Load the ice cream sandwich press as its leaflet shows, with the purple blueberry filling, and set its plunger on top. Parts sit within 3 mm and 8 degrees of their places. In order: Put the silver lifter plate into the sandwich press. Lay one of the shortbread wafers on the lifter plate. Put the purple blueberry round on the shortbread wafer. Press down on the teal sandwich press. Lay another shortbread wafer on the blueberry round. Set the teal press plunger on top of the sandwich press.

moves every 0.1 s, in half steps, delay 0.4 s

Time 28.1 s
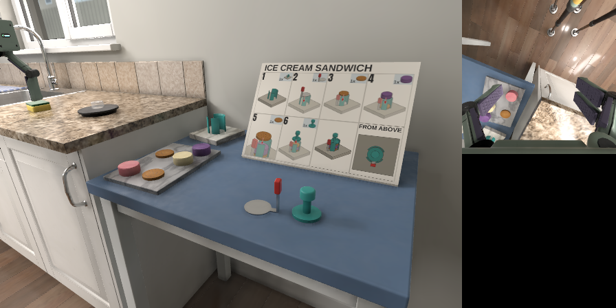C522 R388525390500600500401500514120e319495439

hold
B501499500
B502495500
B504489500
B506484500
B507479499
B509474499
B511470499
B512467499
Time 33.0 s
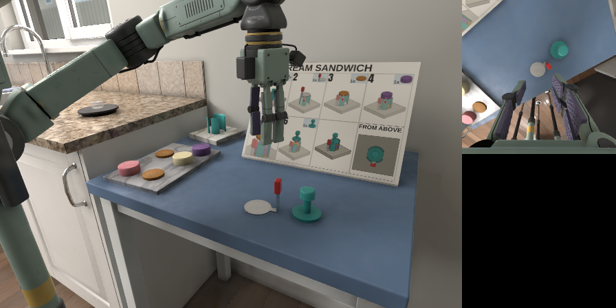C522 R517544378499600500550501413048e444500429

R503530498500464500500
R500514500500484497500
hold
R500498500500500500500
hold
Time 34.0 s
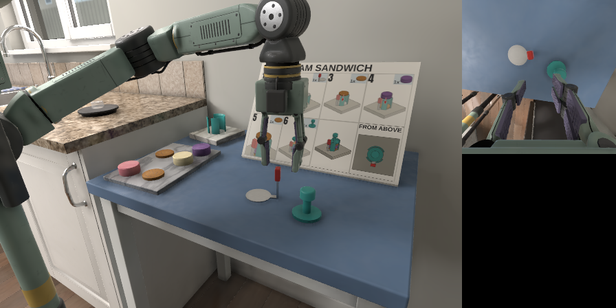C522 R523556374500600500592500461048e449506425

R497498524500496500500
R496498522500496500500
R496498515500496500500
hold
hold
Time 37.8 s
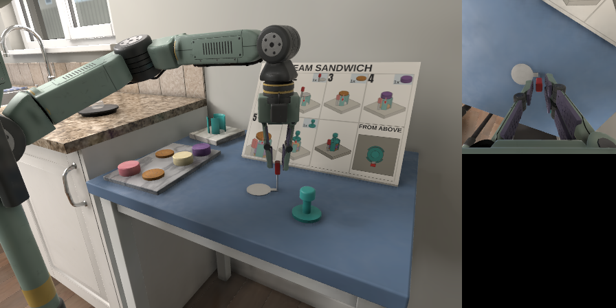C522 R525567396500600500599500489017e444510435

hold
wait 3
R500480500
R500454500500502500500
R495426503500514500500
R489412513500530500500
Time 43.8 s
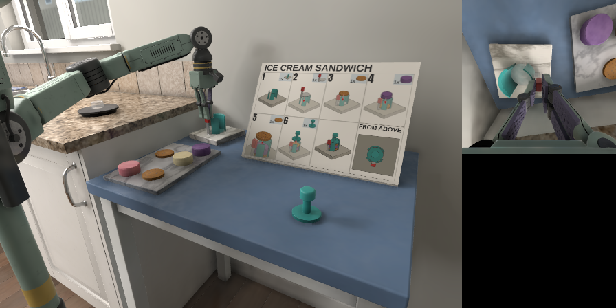C522 R477561494500600500431500427011e395522465

R500496500
R500480500
R494464495500502500540
R475462469500504500540
R454472442500506500540
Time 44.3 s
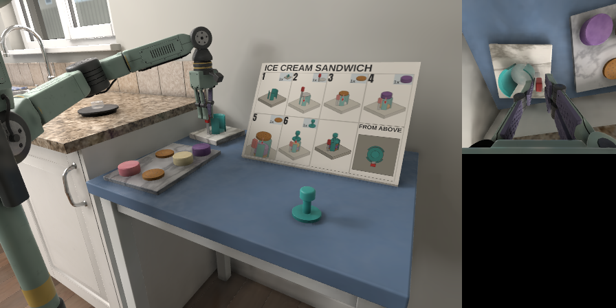C522 R477561494500600500431500427021e395522465

R438486427500508500540
R433498420500510500539
R435508419498510501500
R433514417496508501500
R436524421496508501500
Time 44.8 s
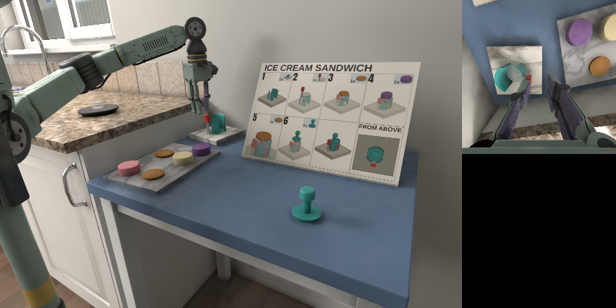C522 R472554488500600500430500429035e388519465

R439534425498510501500
R451548439498510501500
R463558455498508501500
R480550475497506502500
R493534490
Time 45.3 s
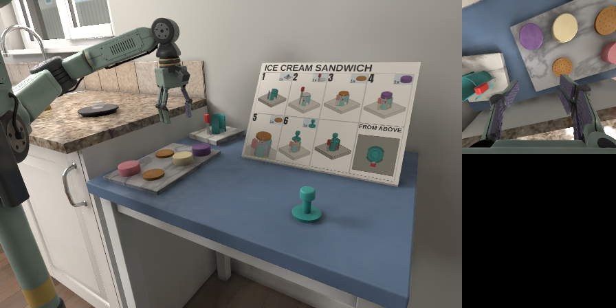C522 R454556466501600501424501435074e367521465

R499518498
R500506500
hold
hold
hold
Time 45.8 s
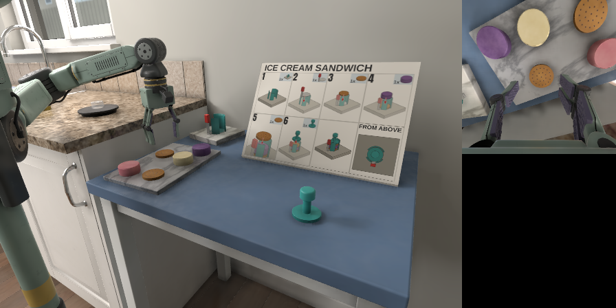C522 R446568456500600500420500440074e359528465

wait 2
R499508498
R498520497
R495530496
R495536496
R498534497500500500491
R499526498
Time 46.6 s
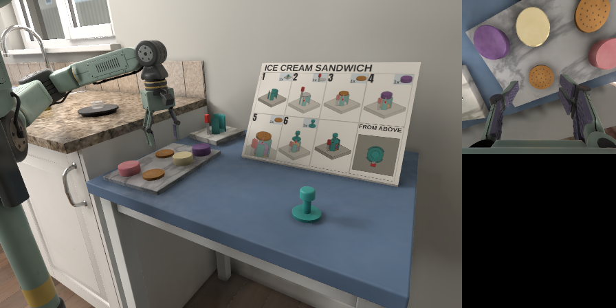C522 R446570456500600500420500440074e359528465

R500516500500500500482
hold
hold
hold
hold
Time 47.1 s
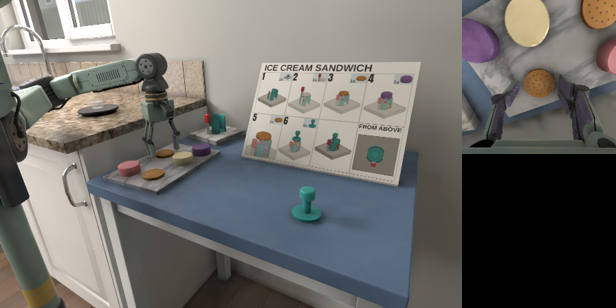C522 R445578455500600500420500440068e357533465

hold
R500480500e495472496
R500458500500498500500e494444492
R505432507493476507500e514426492
R514420517483454514500e535404487
R530428535478440518500e555420490
R543440553476432517500
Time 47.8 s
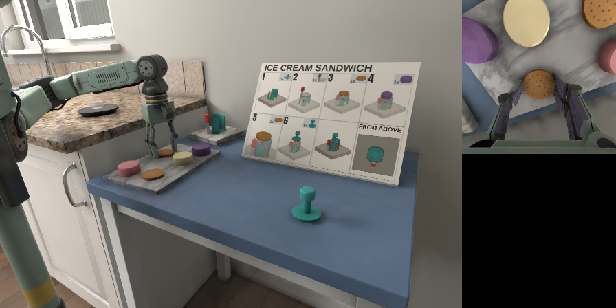C522 R445577455500600500420500440057e357531465

R553454568473432514500
R558464577471430511500
R559472579470430507500
R560478580471432504500
R560484580470432499500
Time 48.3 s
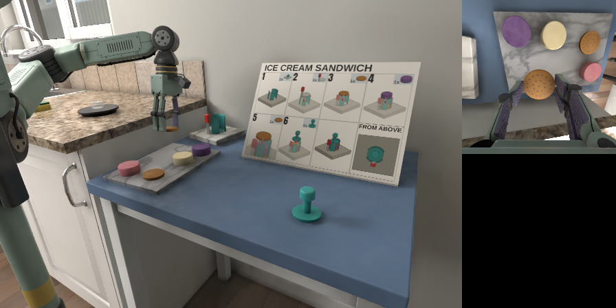C522 R451559462491598483452481414057e368512463

R559492579471432494500
R560498580473430490500
R559504579473430487500
R552516569477436485500
R541528557482446486500
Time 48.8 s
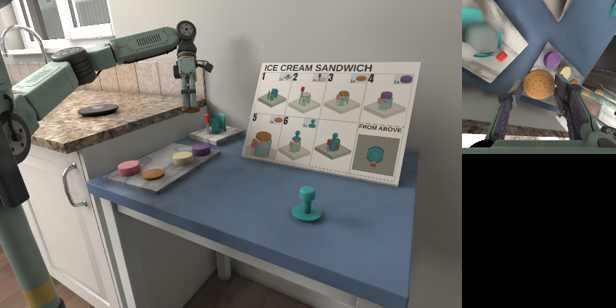C522 R467551483507588453513453413057e388515464

R524532534490466490500
R509530513497484495500
R502520503500494497500
hold
hold
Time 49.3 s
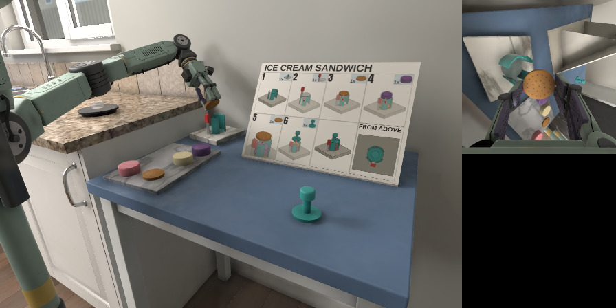C522 R481553502546573449550432446057e395524466

hold
hold
hold
hold
R500504500
R500510500
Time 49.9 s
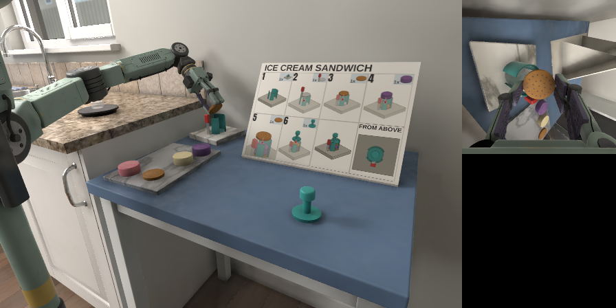C522 R483557504551571452551430451057e392527467

R500518500
R500524500
R500530500
R500530500
R500526500
R502526499
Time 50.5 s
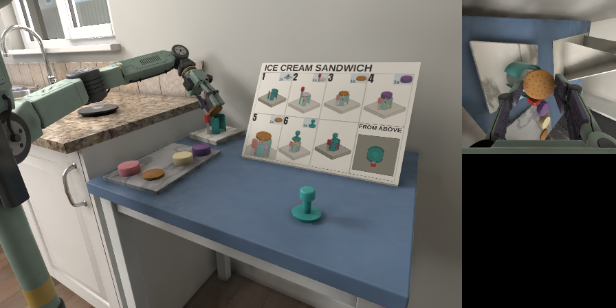C522 R483559504551571452551430451057e391528467

R502522499
R500516500
R498508501
hold
hold
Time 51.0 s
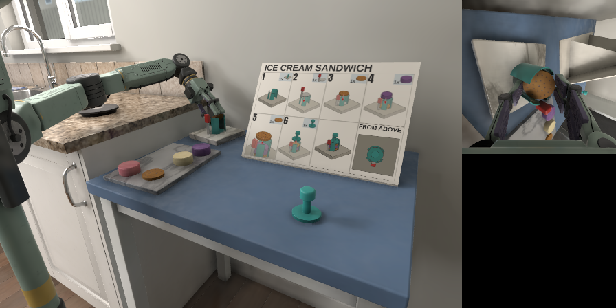C522 R483567504551571452551430451057e390532468

R500500500498500501504
R502502499
R502502499499500498507
R502504499
R502504499500500500506
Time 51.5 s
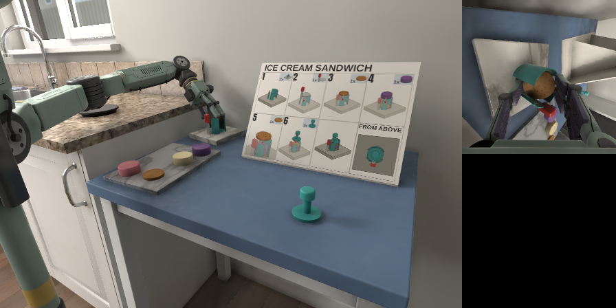C522 R483568504551571452551430451057e390533468

R502504499
R502502499500500500506
R502502499
hold
R498500501
